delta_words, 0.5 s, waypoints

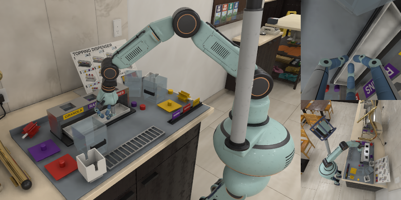R -201 613 953, -16 98 13, -72 -20 66, 14, tips 0 -15 146, 13 8 147, -13 8 146. Base. Camera 698, 1 49 87, 100 -1 0

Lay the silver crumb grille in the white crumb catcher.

R right 47 up 22 near 47 tipright 1 open 1t500500500i500500500m500500500 B500500500
